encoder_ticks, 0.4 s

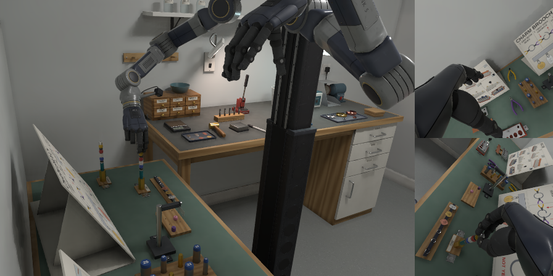R joints 48 58 -106 78 94 -48 -63, 441 -105 161, 0 -1 -100, 9 100 -1, 1, tips 13 40 124, 24 54 125, 5 57 125, -10 41 57, -22 41 52. L joints 87 68 -44 110 74 -103 6, 382 420 514, 0 0 -100, -100 0 0, 96, tips 15 12 123, 21 -106 124, 4 -106 125, -13 -107 122, -28 -104 102. Torso joints 817. Base. Camera 753 922 617, -45 -82 -36, -88 47 5
2596,2708,836,2938,3120,1506,1330,1,13,40,124,24,54,125,5,57,125,-10,41,57,-22,41,52,3041,2822,1552,3301,2892,880,2113,96,15,12,123,21,-106,124,4,-106,125,-13,-107,122,-28,-104,102,817,0,0,2048

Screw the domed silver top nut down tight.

2668,2679,795,3028,2914,1613,1647,0,18,55,118,22,48,122,5,47,121,-11,42,56,-22,42,51,3040,2820,1549,3301,2889,882,2112,96,15,12,123,21,-106,124,4,-106,125,-13,-107,122,-28,-104,102,819,0,0,2048
